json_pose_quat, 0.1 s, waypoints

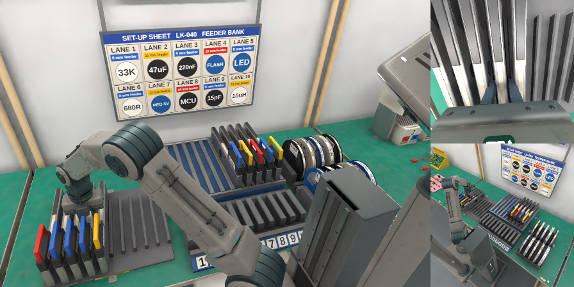R 429 -436 44, 0 -1 -100, -100 6 0, 27. Base. Camera 283 298 827, -30 -76 -58, -94 35 3
{"arm": {"position": [0.429, -0.436, 0.044], "rotation": [0.002, 0.687, -0.727, 0.004], "gripper": 0.027}, "base": [0.000, 0.000, 0.000]}

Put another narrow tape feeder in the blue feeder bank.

{"arm": {"position": [0.428, -0.436, 0.037], "rotation": [0.003, 0.687, -0.727, 0.000]}}
